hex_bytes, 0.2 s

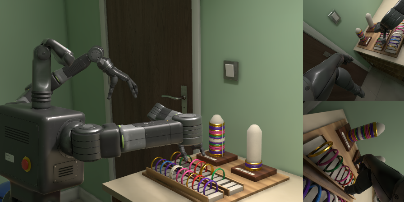R 154 597 1612, 32 84 -44, 81 0 58, 52, tips 15 1 124, 15 93 125, 7 44 74, -10 40 66, -22 39 59. L -146 397 1868, 0 100 0, -99 0 -11, 96, tips 15 12 123, 21 -106 124, 4 -106 125, -13 -107 122, -28 -104 102. Base. Camera 691, -1 22 98, 100 3 0

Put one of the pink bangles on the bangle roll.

8707FB8B081C81B83078B8008138008007E5800800800800800800800800800800800800800800800800000800800800800800800800800800800800800800800800800800800
